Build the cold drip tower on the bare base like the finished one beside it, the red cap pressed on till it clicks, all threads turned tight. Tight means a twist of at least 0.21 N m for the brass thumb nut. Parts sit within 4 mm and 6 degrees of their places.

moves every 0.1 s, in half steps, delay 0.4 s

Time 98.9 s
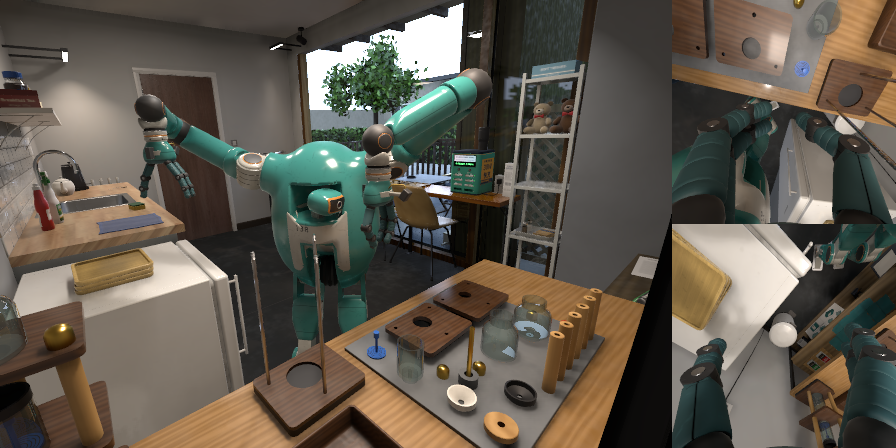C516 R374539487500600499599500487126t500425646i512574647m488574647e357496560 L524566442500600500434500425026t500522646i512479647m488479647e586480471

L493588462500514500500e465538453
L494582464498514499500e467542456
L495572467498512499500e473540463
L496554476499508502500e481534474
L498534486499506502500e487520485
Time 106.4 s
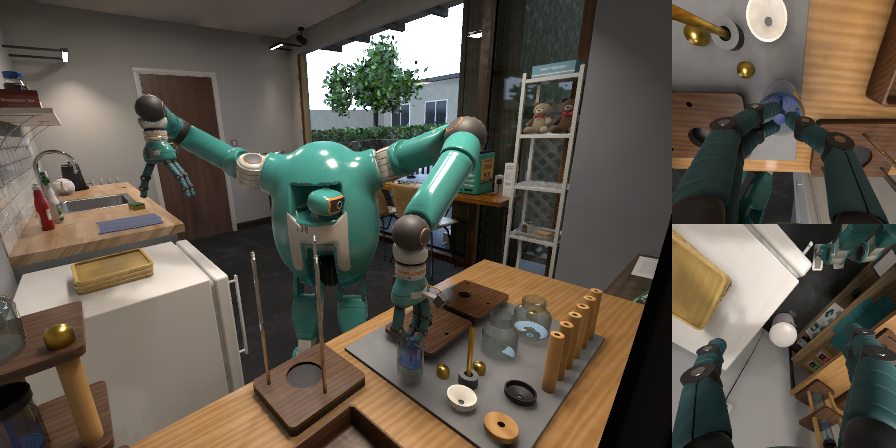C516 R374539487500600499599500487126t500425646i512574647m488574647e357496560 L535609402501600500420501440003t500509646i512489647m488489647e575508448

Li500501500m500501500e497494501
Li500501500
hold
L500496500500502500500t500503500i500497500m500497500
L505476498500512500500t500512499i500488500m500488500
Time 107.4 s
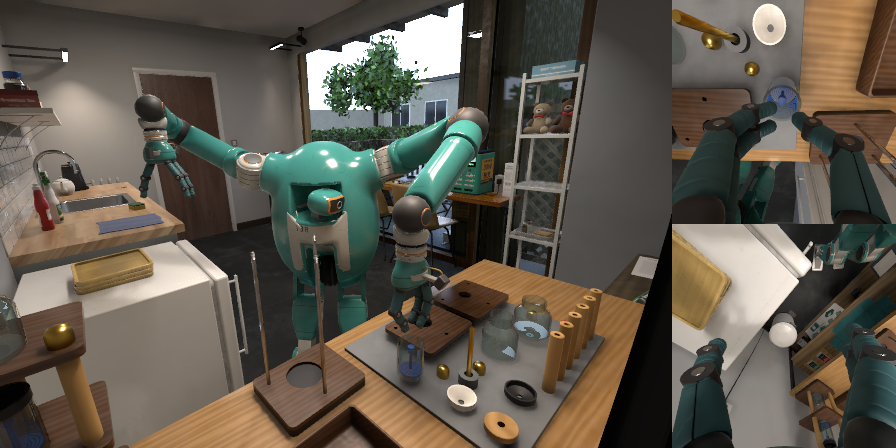C516 R374539487500600499599500487126t500425646i512574647m488574647e357496559 L536598402502600500418501443020t500519646i512482647m488482647e577503451

L598506470500544500500
L599510473500544500500
L597510472498546499500
L596518474498546499500
L584536475500550500500
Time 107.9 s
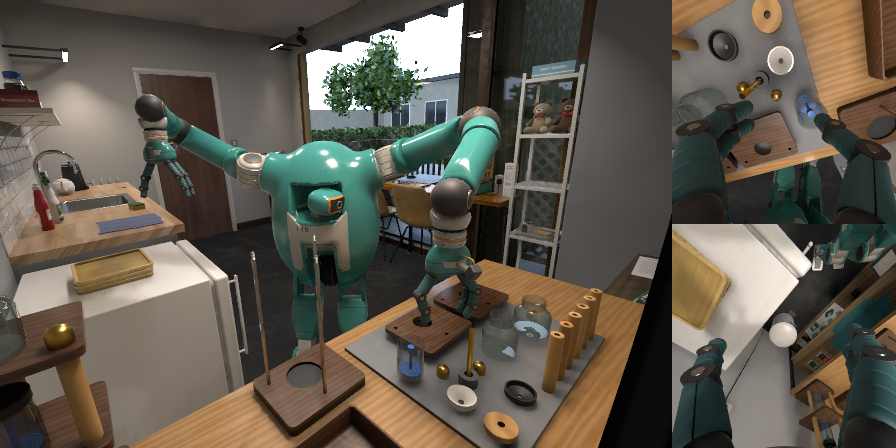C516 R374539487500600499599500487126t500425646i512574647m488574647e357496560 L554591397501600500402501480068t500543646i512458647m488458647e587503457

L570554477500554500500
L549570485499550497500
L528574491498544499500
L511560496500532500500e489534486
L503540499500520500500
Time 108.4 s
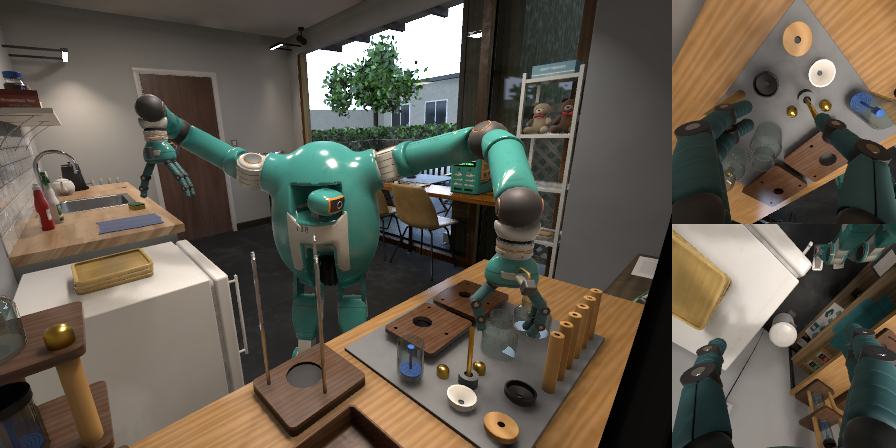C516 R374539487500600499599500487126t500425646i512574647m488574647e357496560 L581597390500600500403500523069t500544646i512457647m488457647e594513458

L500520500498510499500
hold
hold
hold
hold
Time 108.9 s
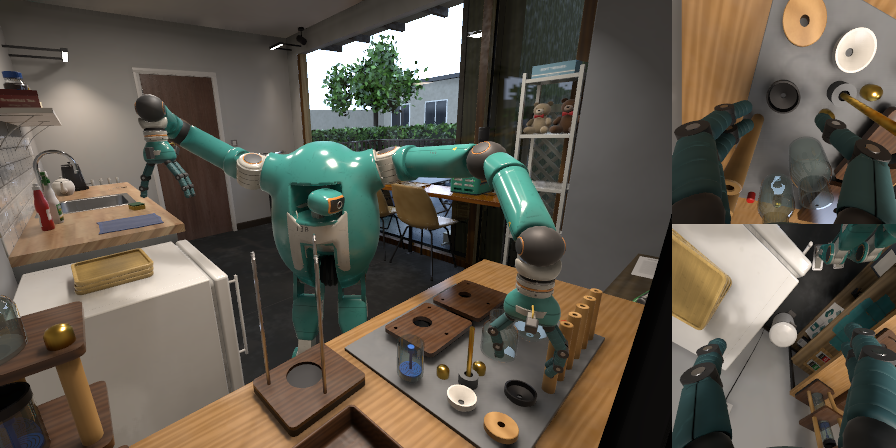C516 R374539487500600499599500487126t500425646i512574647m488574647e357496560 L588613387500600500417500556069t500544646i512457647m488457647e592523455

L501524498
L503548499
L500562500
L500560500
L500552500
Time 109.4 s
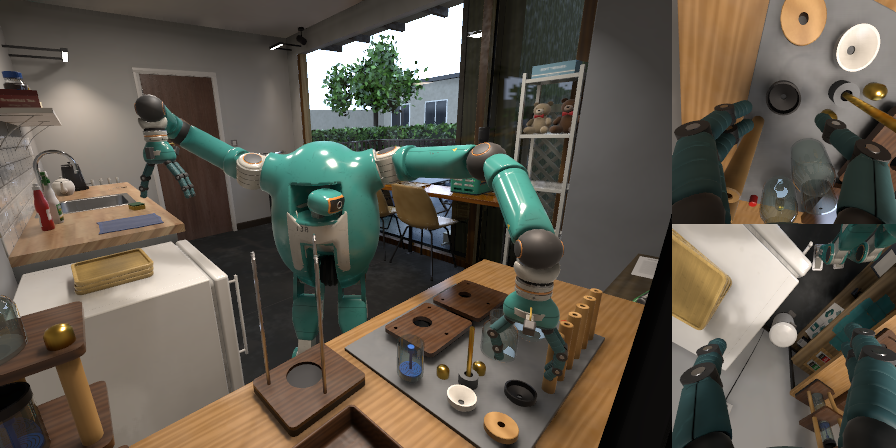C516 R374539487500600499599500487126t500425646i512574647m488574647e357496560 L588614387500600500418501557069t500544646i512457647m488457647e592524455

L500538500
L500520500
hold
hold
hold
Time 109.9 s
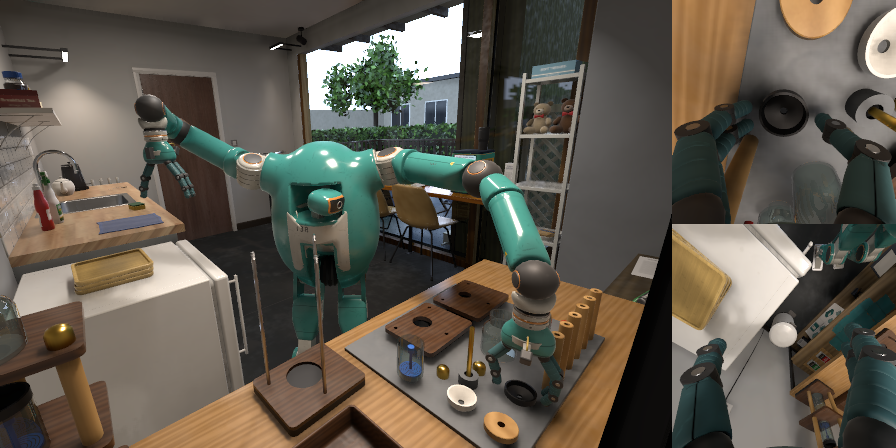C516 R374539487500600499599500487126t500425646i512574647m488574647e357496559 L588630387500600500418500557069t500544646i512457647m488457647e589534453

hold
Lt500495500i500505500m500505500
hold
Lt500495500i500505500
Lt500495500i500505500m500505500
Lt500495500i500505500m500505500
Lt500495500i500505500m500505500
Lt500495500i500505500m500505500
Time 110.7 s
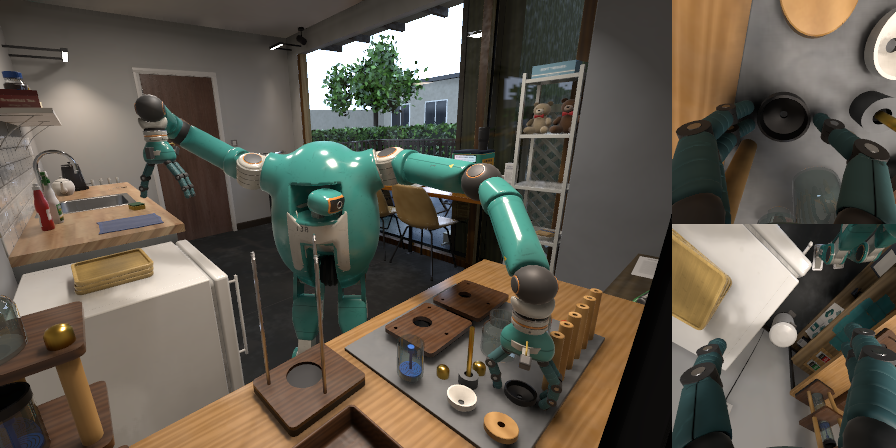C516 R374539487500600499599500487126t500425646i512574647m488574647e357496560 L588631387500600500418501557063t500541646i512460647m488460647e589535452

Lt500500499i500501500m500501500
Lt500496499i500503499m500503499
Lt500491498i500506498m500506498
Lt500487498i500508498m500509498
hold
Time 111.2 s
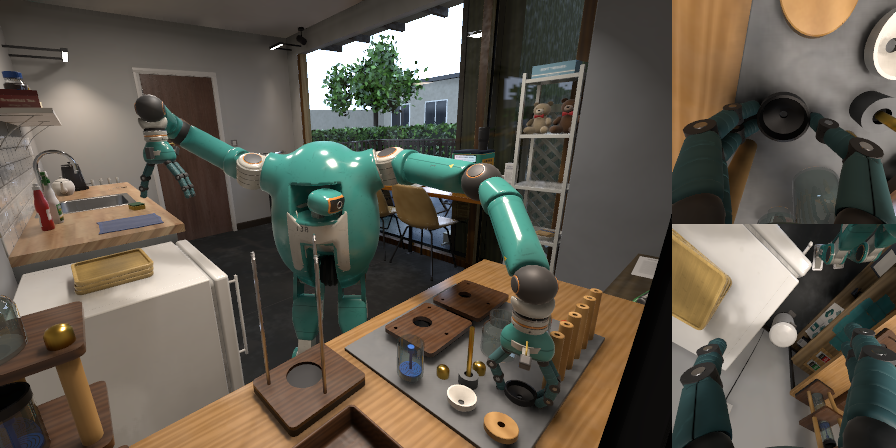C516 R374539487500600499599500487126t500425646i512574647m488574647e357496560 L588631387500600500418501557052t500535646i512466647m488466647e589535452

L500488500i500508499
L500464500m500509499
L500438500
L500418500
L500404500e513438515
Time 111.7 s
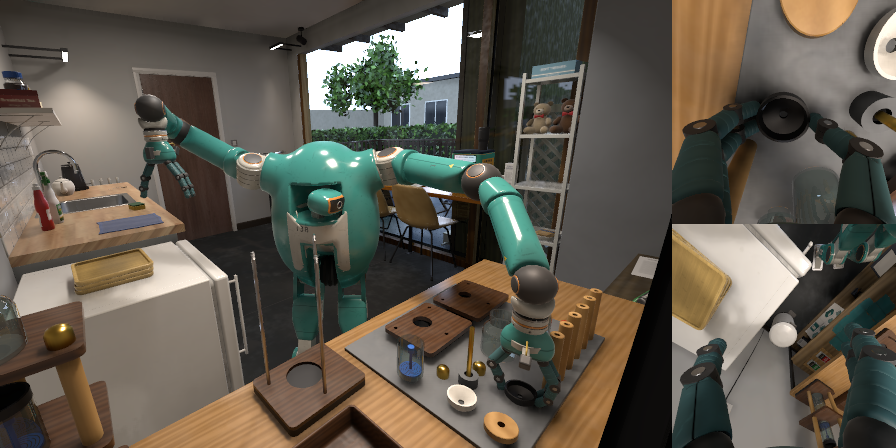C516 R374539487500600499599500487126t500425646i512574647m488574647e357496560 L588631387500600500418500557050t500534645i512467646m488467646e589535452

L499394502
L487396509
L469404519
L445426532
L424454544
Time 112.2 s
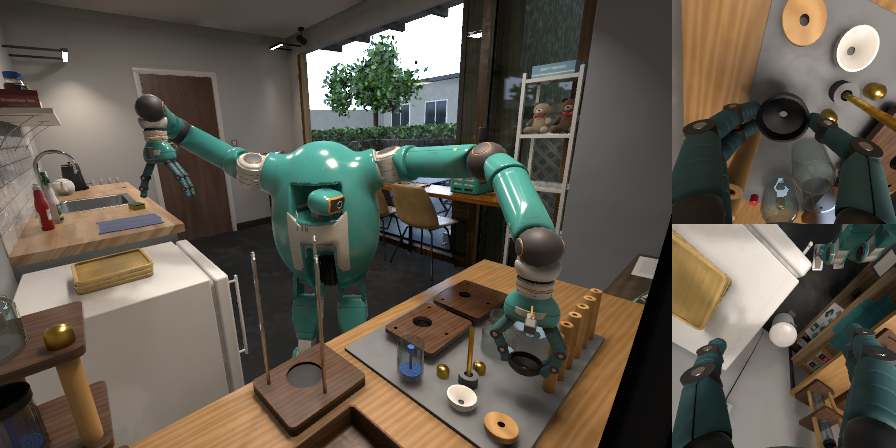C516 R374539487500600499599500487126t500425646i512574647m488574647e357496560 L588610387500600499418501557050t500534645i512467646m488467647e592523455

L412480552e504466515
L409494555e498472508
L408500556e493480501
L408502556e488484497
L411510554e483488490
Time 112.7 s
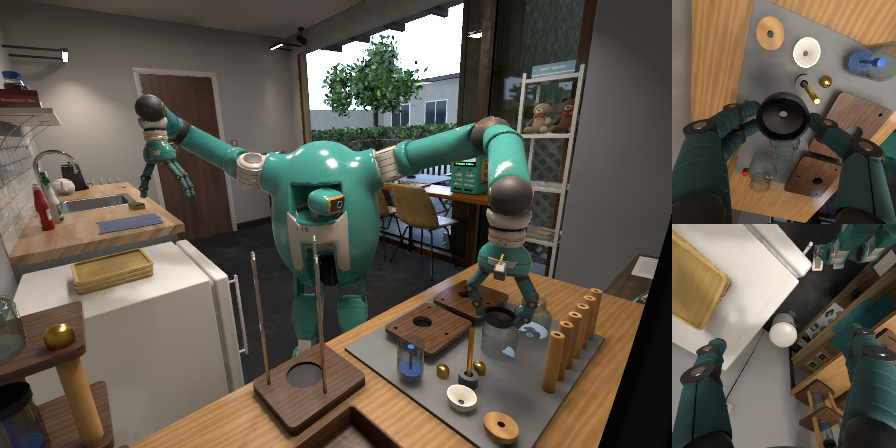C516 R374539487500600499599500487126t500425646i512574647m488574647e357496559 L574591396501600499418501557050t500534645i512467646m488467647e597509462

L420530549
L443542533
L471544515
L491536505
L500518500
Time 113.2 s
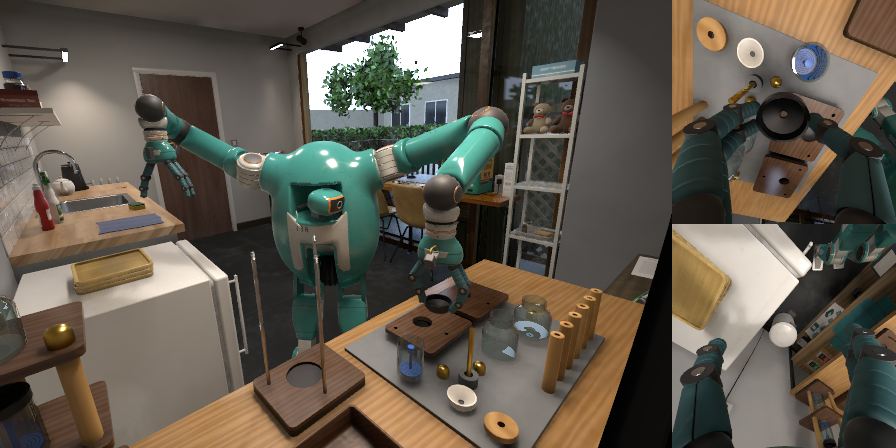C516 R374539487500600499599500487126t500425646i512574647m488574647e357496560 L549592411501600500418501557050t500534645i512467646m488467647e594503463

hold
L500500500500502500500
hold
hold
L489502486
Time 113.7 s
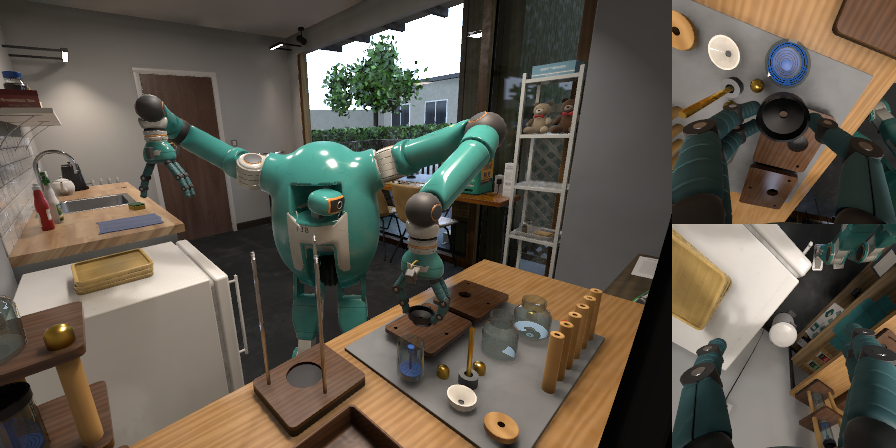C516 R374539487500600499599500487126t500425646i512574647m488574647e358496560 L544600414501600500418501557050t500534645i512467646m488467647e591506459

L478506472
L471508462502500501500
L471508462
L475512469
L481518478
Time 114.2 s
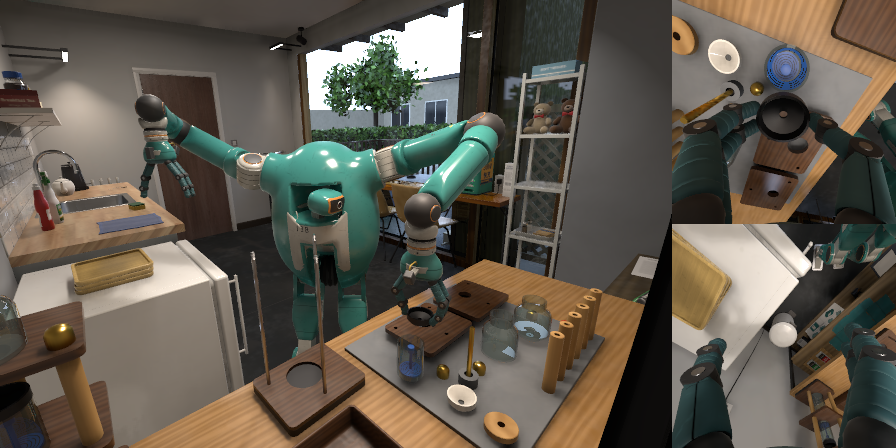C516 R374539487500600499599500487126t500425646i512574647m488574647e358496560 L542601412501600500418501557050t500534645i512467646m488467647e590506458

L492522488
L498522495
L500524500e492506494
L500520500
L500510500
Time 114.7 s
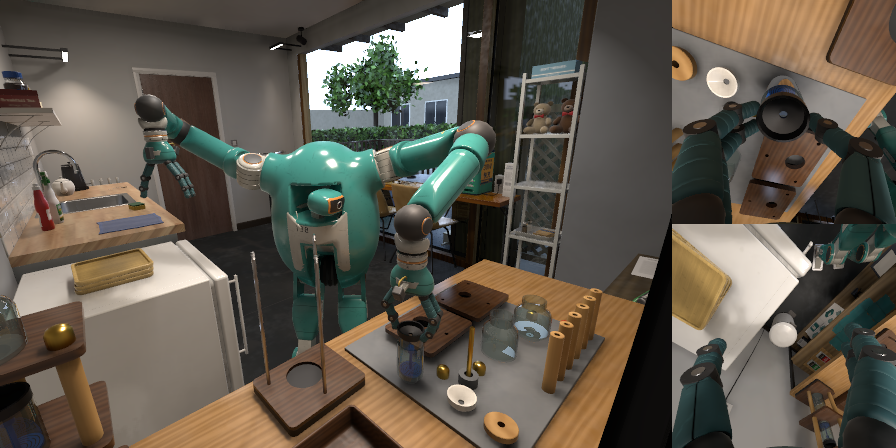C516 R374539487500600499599500487126t500425646i512574647m488574647e357496560 L536605404500600501418500557050t500534645i512467646m488467647e582510451

hold
hold
hold
hold
Lt500494499i500504499m500505499
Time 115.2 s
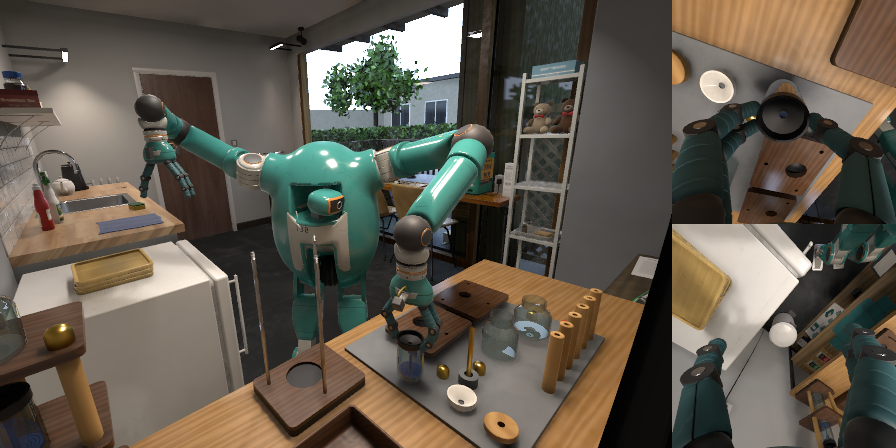C516 R374539487500600499599500487126t500425646i512574647m488574647e358496560 L536609403500600501418500557050t500534645i512467646m488467647e580513449

Lt500501500i500501500m500501500
Lt500502500i500498500m500498500
Lt500502500i500497500m500497500
Lt500503500i500496500m500496500
Lt500506500i500494500m500494500
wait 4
L500492500
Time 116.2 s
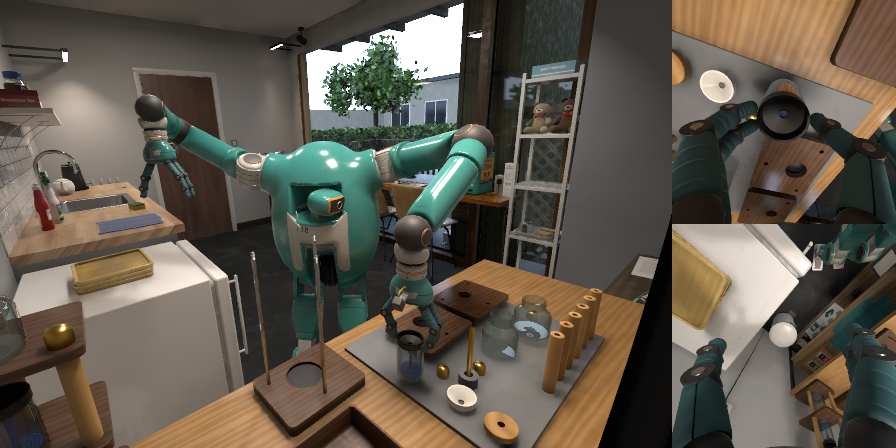C516 R374539487500600499599500487126t500425646i512574647m488574647e358496560 L536609404500600501418500557059t500538646i512463646m488462647e580513449

L500476500
L500466500
L500468500
L500476500
hold
hold
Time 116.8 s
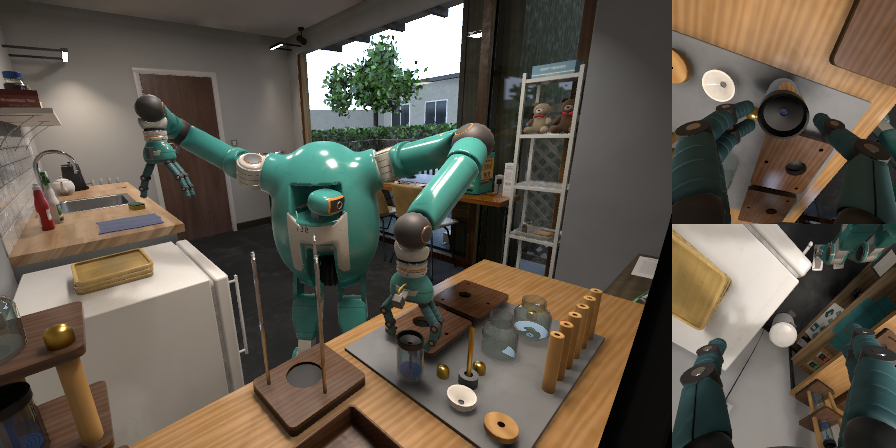C516 R374539487500600499599500487126t500425646i512574647m488574647e358496560 L536607403500600500418500557065t500542645i512459646m488459647e581511450

hold
L517494486500492500500t500501500i500498500m500499500
L536488470500482500500
L553484456500472500500t500501500i500499500
L567486445500464500500
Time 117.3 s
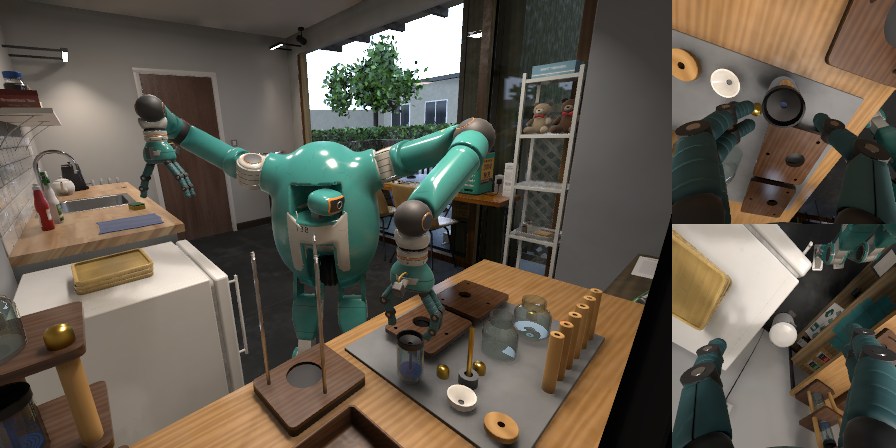C516 R374539487500600499599500487126t500425646i512574647m488574647e358496560 L536602403500600500418500557065t500542645i512459646m488459647e581509451

L569502442500456500500
L562526447500452500500
L544554461500454500500e484534486
L526568477498458499500
L511558490498470499500
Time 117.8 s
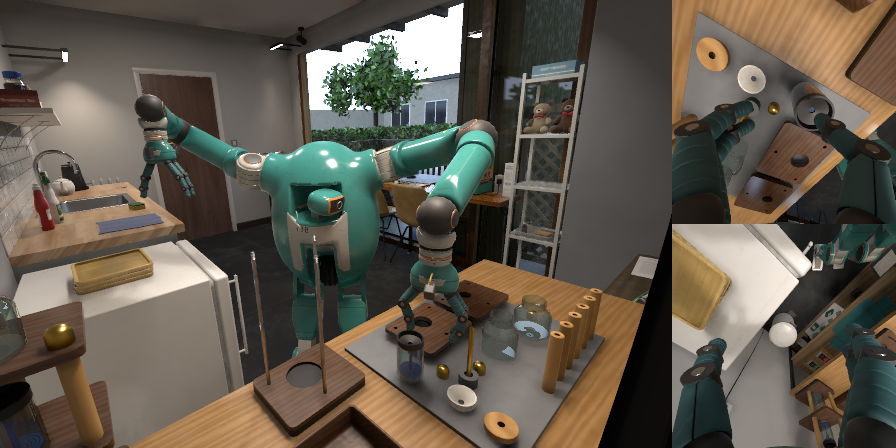C516 R374539487500600499599500487126t500425646i512574647m488574647e358496560 L547599394500600501408500540067t500543645i512458646m488459647e583510452

L503542499498484499500
L500520500498492499500
L499506502500498500500
hold
L500500500
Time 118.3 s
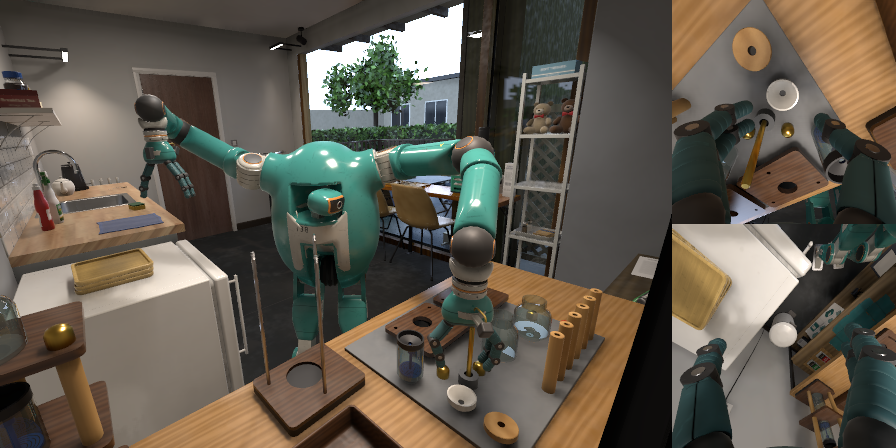C516 R374539487500600499599500487126t500425646i512574647m488574647e357496560 L557612385500600501400500501067t500543645i512458646m488459647e580520448

hold
hold
L501522498
L502544496
L501558498
L499558497
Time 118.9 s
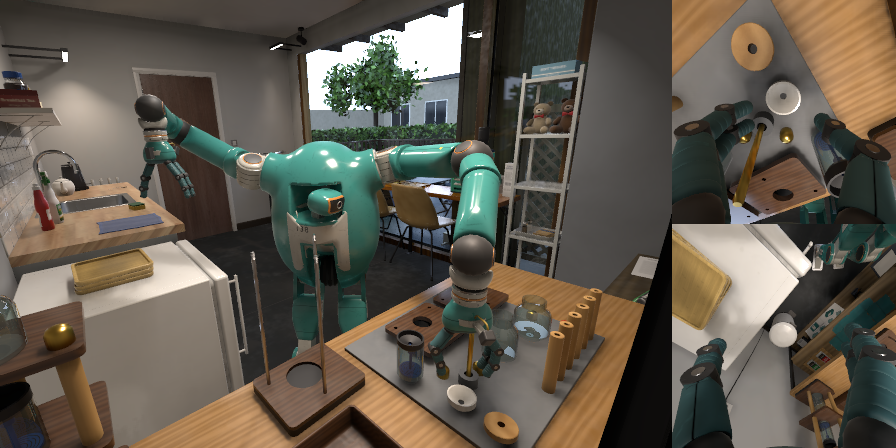C516 R374539487500600499599500487126t500425646i512574647m488574647e357496560 L558615385500600500400500498067t500543645i512458646m488459647e580521448

L500550500
L500536500
L500518500
hold
L500500500
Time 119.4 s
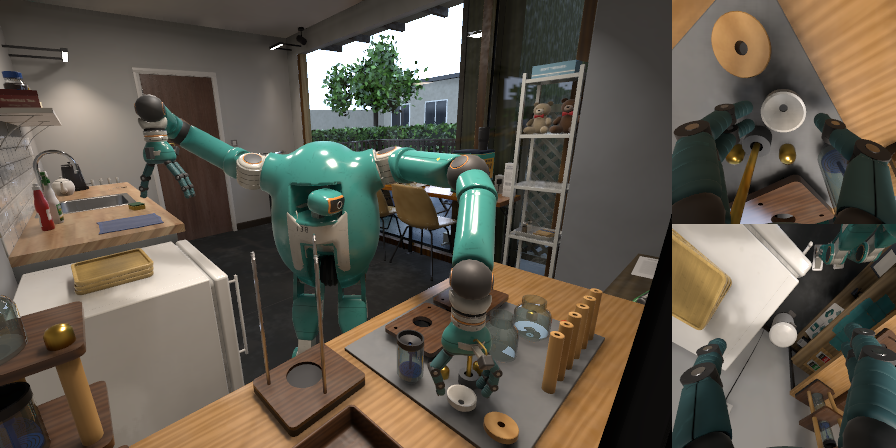C516 R374539487500600499599500487126t500425646i512574647m488574647e357496560 L558627385500600501400500498067t500543645i512458646m488459647e577529446

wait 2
Lt500496500i500504500m500504500
Lt500495500i500505500m500505500
Lt500495500i500505500m500505500
Lt500495500i500505500m500505500
Lt500495500i500505500m500505500
Lt500495500i500505500m500505500
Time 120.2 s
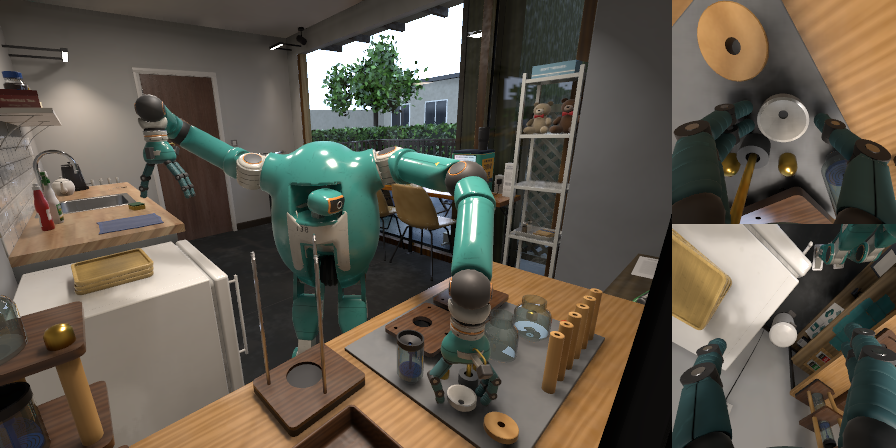C516 R374539487500600499599500487126t500425646i512574647m488574647e357496560 L558631385500600500400500498066t500542645i512459646m488459647e576533445

Lt500495500i500505500m500505500
Lt500500499i500505500m500501500
Lt500499500i500501500
Lt500494499i500503500m500504499
Lt500489498i500505499m500507498
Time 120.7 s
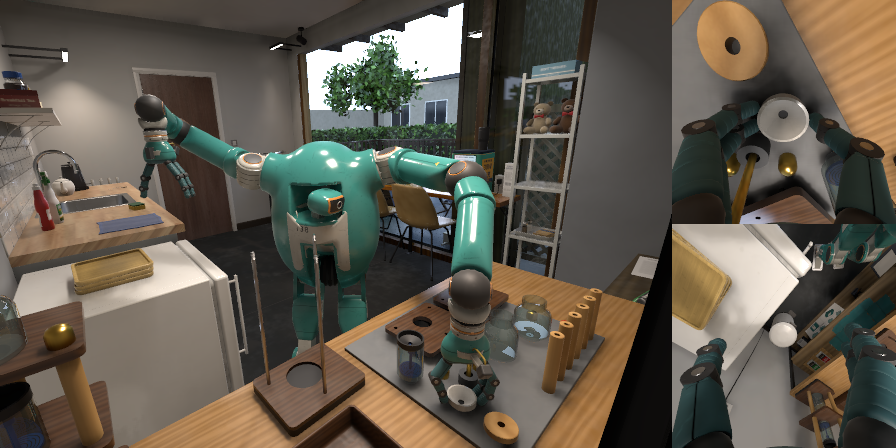C516 R374539487500600499599500487126t500425646i512574647m488574647e357496560 L558631385500600500400500498051t500535646i512467646m488466647e576533445

Lt500487497i500507498m500509498
L500496500i500508499
L500478500m500510499
L500452500498498499500t500489498i500508499
L500428500498492499500
L502412501500484500500e515438511
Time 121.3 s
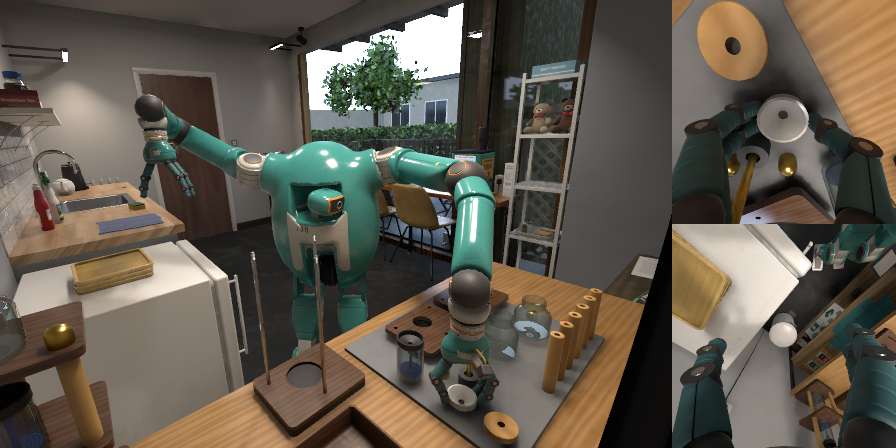C516 R374539487500600499599500487126t500425646i512574647m488574647e357496560 L558631385500600500400500498048t500533645i512468646m488467646e576533445

L500400500502476501500e511434514
L500396500502472501500e512438517
L499396502502470501500e510442520
L502396505500468500500e510444520
L510396516500462500500e520442529
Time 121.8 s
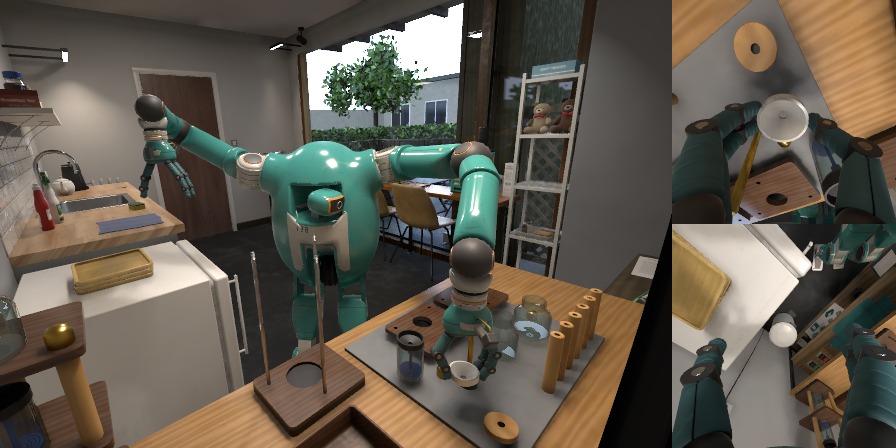C516 R374539487500600499599500487126t500425646i512574647m488574647e357496560 L558613385500600499401500489048t500533645i512468647m488467647e579522447

L520414533502458501500e530448536
L531446556502454501500
L543486577502454501500
L549520584500460500500
L548538582500466500500
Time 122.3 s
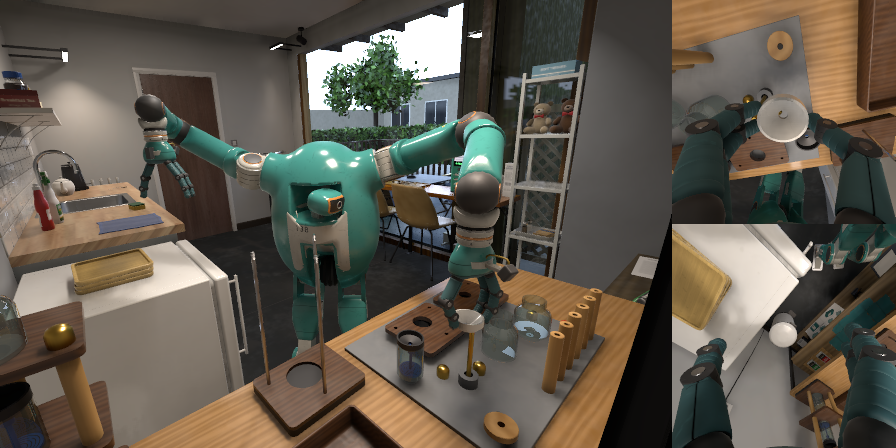C516 R374539487500600499599500487126t500425646i512574647m488574647e357496560 L559585388500600500409500458048t500533645i512468647m488467647e583506453

L546546581502468501500
L545548578502470501500
L545546578500472500500
L541542569500476500500e545524556
L530532554502480501500e535524543
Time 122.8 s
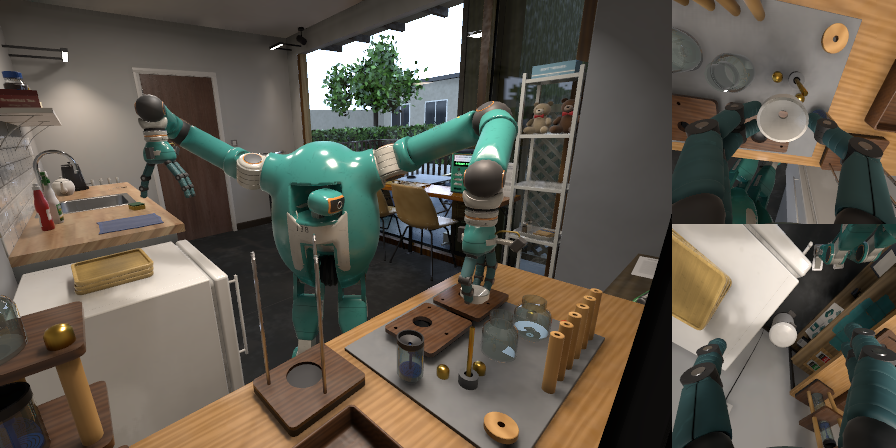C516 R374539487500600499599500487126t500425646i512574647m488574647e357496560 L571586409500600499432499427048t500533645i512468647m488467647e600499470

L520520533502488501500e520516527
L509506513500494500500e509506513
L502504505
hold
hold
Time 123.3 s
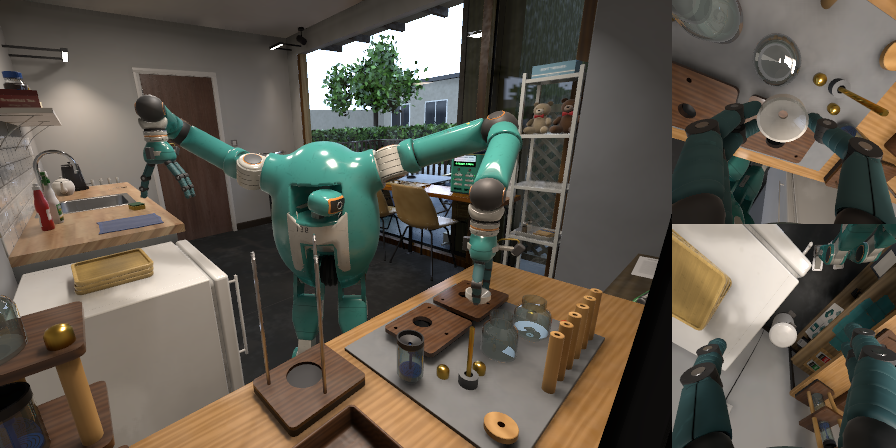C516 R374539487500600499599500487126t500425646i512574647m488574647e358496559 L581597427499600500450499413048t500533645i512468647m488467647e613505485

hold
L518500491
L535504481501500498500
L543506478
L543506478
L537512482
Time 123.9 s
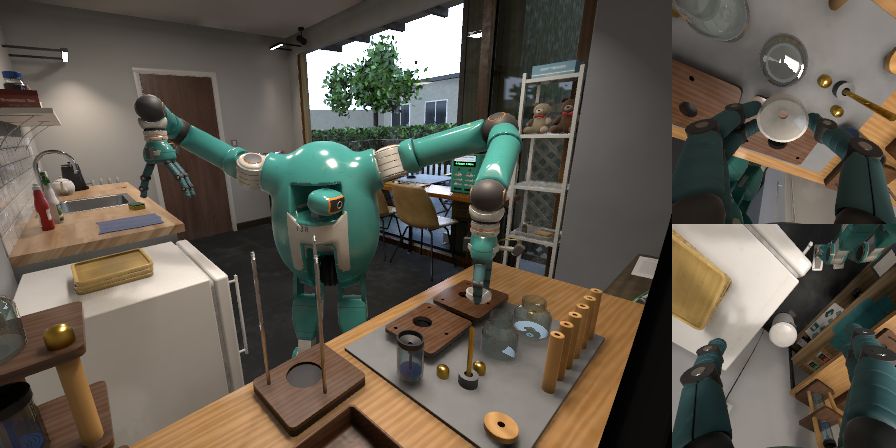C516 R374539487500600499599500487126t500425646i512574647m488574647e357496560 L582598428499600500452500412048t500533645i512468647m488467647e614506487

L526520486501500498500
L512524492
L503524499
L500522500
L500522500
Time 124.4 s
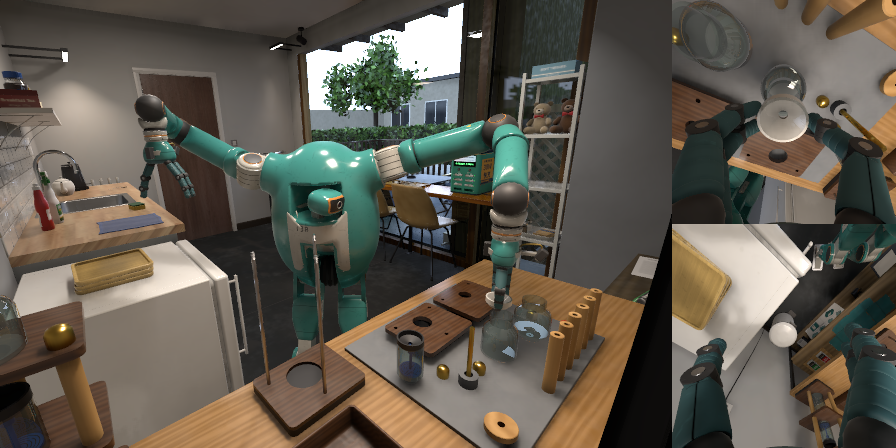C516 R374539487500600499599500487126t500425646i512574647m488574647e357496560 L592600423500600500452500412048t500533645i512468647m488467647e614507486

L500514500
hold
hold
hold
hold
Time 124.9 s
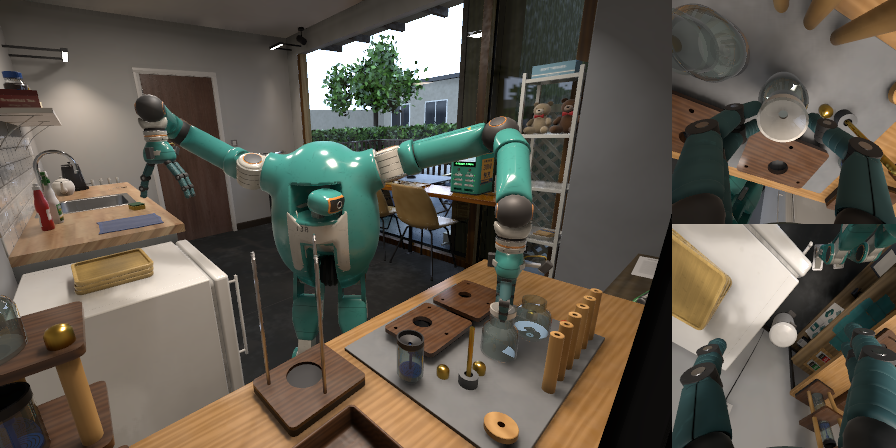C516 R374539487500600499599500487126t500425646i512574647m488574647e357496560 L594606422501600501452501412048t500533645i512468647m488467647e613509483

Lt500495499i500504499m500505499
Lt500501500i500501500m500501500
Lt500501500i500498500m500498500
Lt500502500i500497500m500497500
Lt500503500i500496500m500496500
Lt500508500i500492500m500492500
Lt500509500i500490500m500491500
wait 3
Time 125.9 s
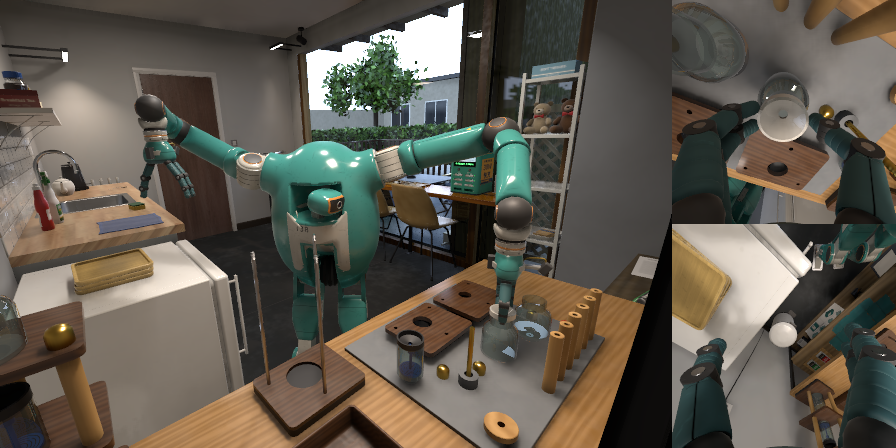C516 R374539487500600499599500487126t500425646i512574647m488574647e357496560 L594607422501600501452501412055t500537645i512465647m488464647e612509482

hold
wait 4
L500510500
L499522502499500502500
L499524502
L498518499
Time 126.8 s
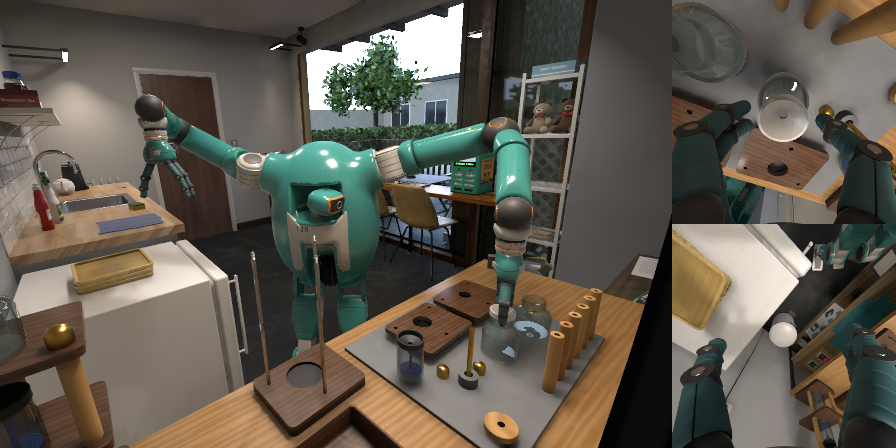C516 R374539487500600499599500487126t500425646i512574647m488574647e357496560 L594607422501600501452501412071t500545645i512456647m488456647e612509482

hold
hold
L500500500
hold
hold
